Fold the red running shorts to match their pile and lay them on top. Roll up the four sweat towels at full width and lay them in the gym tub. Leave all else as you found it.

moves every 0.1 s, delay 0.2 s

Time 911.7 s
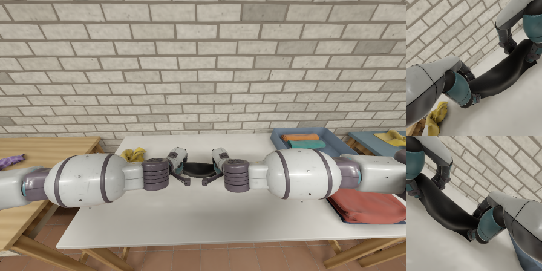C538 R516636367500595532486468594025t522534653i530578655m506580654e633572306 L471636367500595532486532406027t522466653i530417654m506420654e358576289 E500538

R506492517504500500500 L506492516504500500500
R505491517503500500500 L506492517503500500500
R505493517503499500500 L506493516503500500500
R506494517503499500500 L505494517503499500500
R506494517503500500500 L505495517503499500500e507499508
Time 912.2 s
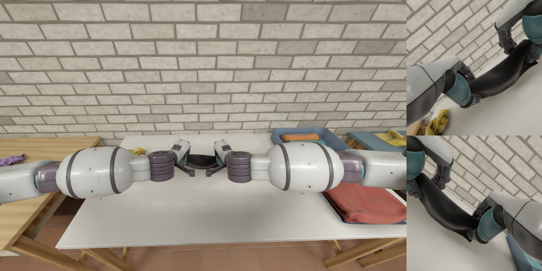C538 R519631376500593537485463592025t522534653i530578655m506580654e634568306 L474631376500593537486537408027t522466653i530417654m506420654e361576294 E500538

R505494515503500500500 L506495515503500499500e507498507
R504496513 L504496512503500500500
R504498510502500500500 L503498508502500500500
R503498507 L502498506
L501499503
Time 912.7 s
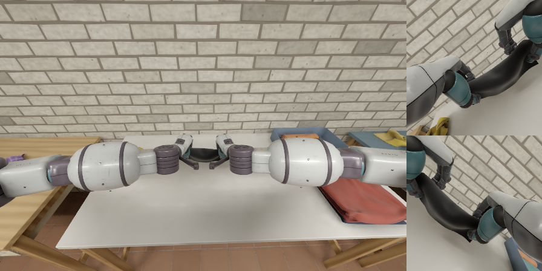C538 R521628385500591541485459590025t522534653i530578655m506580654e635567306 L477629384499591542487541410027t522466653i530417654m506420654e365576298 E500538

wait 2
L500500500
hold
Lt500498500
Lt500495499i500503500m500501499
Rt500501500i500501499
Rt500502500i500502499m500501500 Lt500496499
Ri500502500 Lm500501500
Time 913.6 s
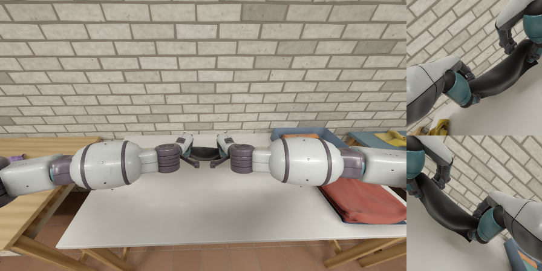C538 R522628386500591542485458590025t522534653i530578655m506580654e635567305 L477628386500591542487542410025t522464653i530417654m506420654e366576299 E500538

hold
Rt499501500
Li500501500
hold
Lt500497500 B500498500
B500496500
Li500501500m500502500 B500494500
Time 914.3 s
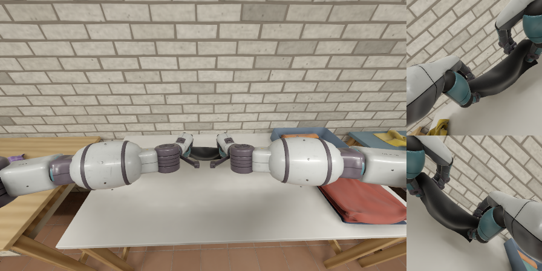C538 R522628386500591542485458590025t521535653i530581655m506581654e635567305 L477628386500591542487542410022t522462652i530419654m506421654e366576299 E500538

B501492500
Rt499500501 Lt500499500 B501490500
B500488500
Lt499500500 B500486500
Rt500501500 B501484500
